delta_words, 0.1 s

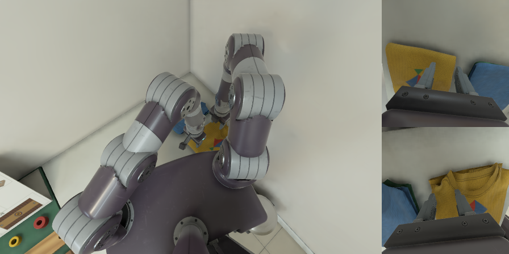R 141 824 411, 1 100 -1, 70 -1 -71, 46. L 17 797 303, 1 100 1, -70 0 71, 48. Base. Camera 875, 0 90 43, 100 0 0

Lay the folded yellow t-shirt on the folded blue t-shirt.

R right 1 down 3 near 2 cw 1 L right 2 down 9 near 2 B500500500
